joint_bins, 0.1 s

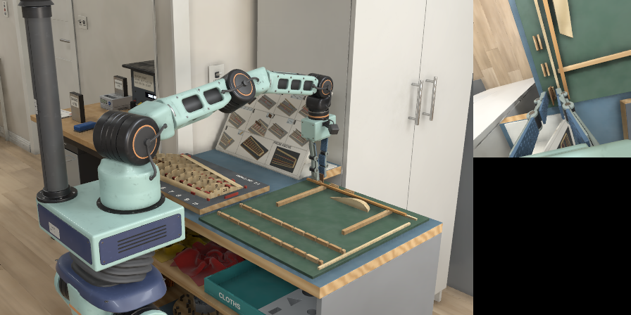R joints -14 80 -33 25 34 75 -90, 754 90 42, 8 1 -100, -100 -1 -8, 21. Torso joints 430. Base. Camera -592 -1081 701, 62 72 -33, 76 -65 -1

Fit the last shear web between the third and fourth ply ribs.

128 128 128 127 128 128 128 39 128 128 128 128
